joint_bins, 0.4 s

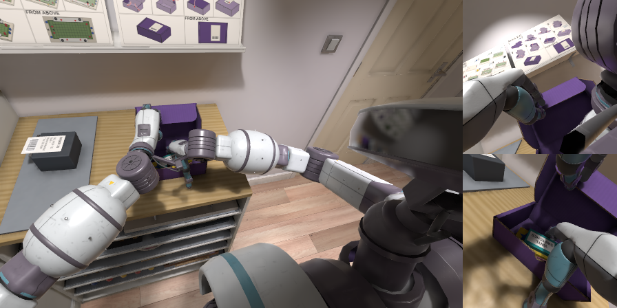R joints 79 14 -72 108 27 -93 68, 634 177 898, -4 3 -100, 98 19 -3, 119, tips 21 -27 144, 30 143 146, 6 144 146. L joints 48 65 -36 131 -9 -43 80, 704 237 1073, 73 -20 -65, -66 4 -75, 11, tips 20 -46 153, 31 -72 155, 6 -83 157. Torso joints 467. Base. Camera 80 272 1630, 59 -32 -74, -33 -93 14

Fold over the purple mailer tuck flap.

128 128 128 128 128 128 128 255 128 128 128 128 128 128 128 127 128 137 127 121 123 148 124 117 45 128 136 129 128 121 128 128 121 128 128 128 128 128
